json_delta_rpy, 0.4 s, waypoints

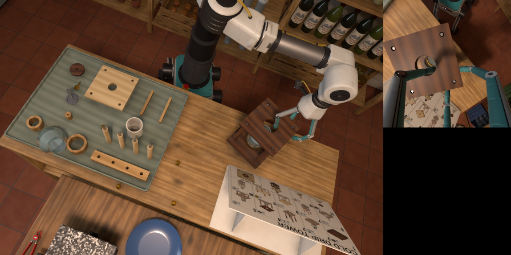R 572 237 184, 0 -2 -100, 3 100 -2, 68, tips 0 -39 200, 35 21 200, -35 21 200. Base. Camera 952 -238 1037, -39 14 -91, 1 99 15

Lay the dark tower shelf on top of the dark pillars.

{"arm": {"position": {"x": -0.5, "y": -0.5, "z": -17.0}, "rotation": {"roll": -0.2, "pitch": 0.0, "yaw": 0.0}, "grip": 0.30, "thumb": {"thumb_x": 0.0, "thumb_y": 15.0, "thumb_z": -2.3}, "index": {"index_x": -16.4, "index_y": -10.6, "index_z": -3.1}, "middle": {"middle_x": 16.9, "middle_y": -11.4, "middle_z": -3.1}}, "base": {"forward": 0.0, "left": -0.1, "turn_left": 0.0}}
